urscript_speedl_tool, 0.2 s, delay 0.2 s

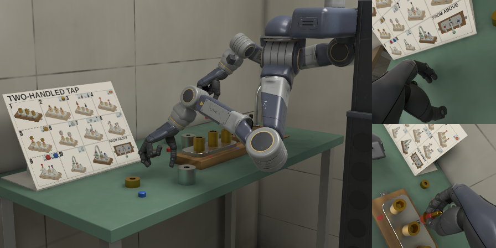R 78 301 1739, 1 100 0, -98 1 19, 6, tips 15 36 124, 25 56 125, 6 58 126, -10 43 56, -22 42 51. L -81 441 1525, 0 100 0, 98 0 -18, 59, tips 15 -10 124, 24 -83 125, 7 -84 125, -10 -40 66, -22 -39 59. Base. Camera 487, 0 20 98, 100 0 0

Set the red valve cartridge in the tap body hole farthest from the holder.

speedl(in_tool([0.095, 0.031, 0.102, 0.00, 0.00, 0.00]), a=5) # right
rq_move(255) # right
set_thumb([0.000, 0.000, 0.000]) # right
set_index([0.000, 0.000, 0.000]) # right
set_middle([0.000, 0.000, 0.000]) # right
set_ring([0.000, 0.000, 0.000]) # right
set_little([0.000, 0.000, 0.000]) # right
speedl(in_tool([0.000, 0.000, 0.000, 0.00, 0.00, 0.00]), a=5) # left
rq_move(100) # left
set_thumb([0.000, 0.000, 0.000]) # left
set_index([0.000, 0.000, 0.000]) # left
set_middle([0.000, 0.000, 0.000]) # left
set_ring([0.000, 0.000, 0.000]) # left
set_little([0.000, 0.000, 0.000]) # left
set_base([0.000, 0.000, 0.00])
